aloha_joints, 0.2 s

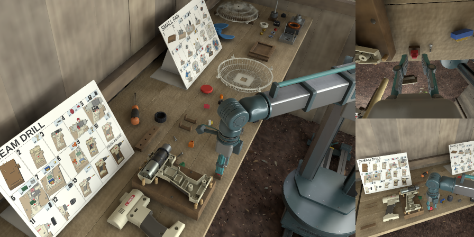R joints 38 91 129 129 0 -91 52, 614 -442 58, 0 0 -100, -100 0 0, 33. Torso joints 607. Base. Camera 1345 -275 920, -67 -31 -67, -46 89 5
[0.664, 1.584, 0.129, 0.129, -0.001, -1.588, 0.902, 0.35, 0.607, 0.000, 0.000, 0.000]

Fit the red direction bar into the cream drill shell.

[0.664, 1.565, 0.128, 0.128, 0.000, -1.568, 0.902, 0.35, 0.607, 0.000, 0.000, 0.000]
